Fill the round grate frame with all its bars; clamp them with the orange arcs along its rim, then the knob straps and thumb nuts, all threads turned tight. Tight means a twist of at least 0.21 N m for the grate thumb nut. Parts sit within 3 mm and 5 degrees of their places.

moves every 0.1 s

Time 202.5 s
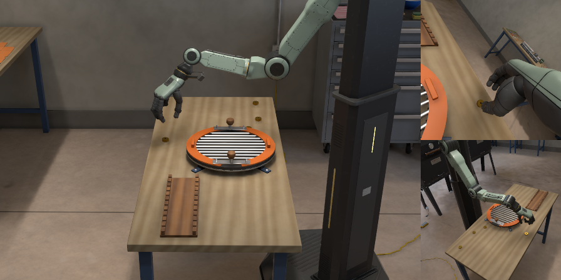C527 R455756805501600500413500451044t519525649i531588650m509587649r487549580e566704814

R485535515500493501500
R492532508501496501500
R497524503
R501513499
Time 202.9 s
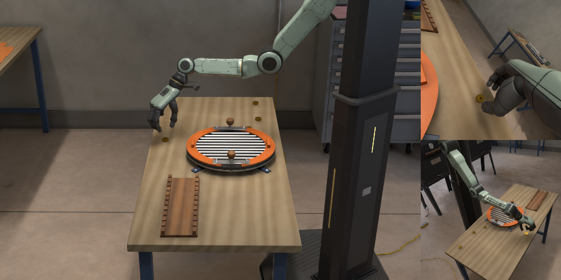C527 R452768809500600500415500447044t519525649i531588650m509587649r487549580e559700817

R501504499
hold
hold
hold
R501507499t500503500i500497500m500497500
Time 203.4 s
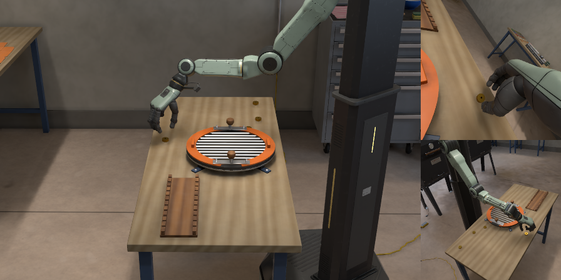C527 R452769808500600500415500447044t519525649i531588650m509587649r487549580e559700817

R501515499t500505500m500498500r500500499
R501522499499500500500t500501500m499500500r500499500
R500524500t500502500i500498500m500499500r499500500
R500521500t500499500i500499500r500500501
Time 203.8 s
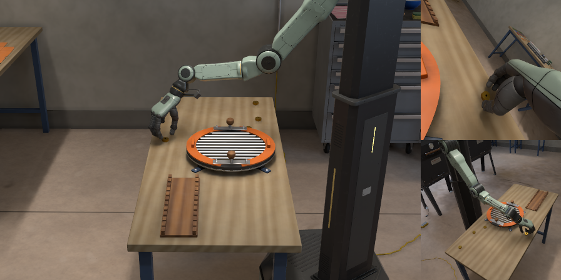C527 R452777808500600500415500447038t519528649i531584650m508585650r486548580e557698817

R500514500t500501500
R500506500
hold
hold
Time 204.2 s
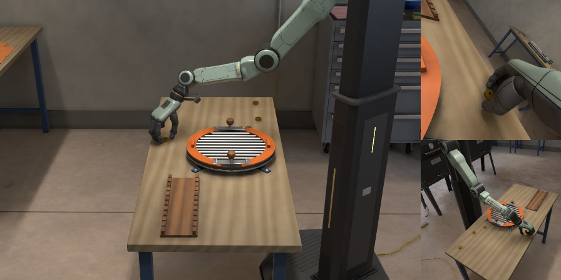C527 R452781808500600500415500447037t520528649i531584650m509584649r487548580e556697818

hold
Rt500499500
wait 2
Rt500503500i500496500m500497500
Rt500504500i500494500m500496500
Rt500505500i500494500m500496500
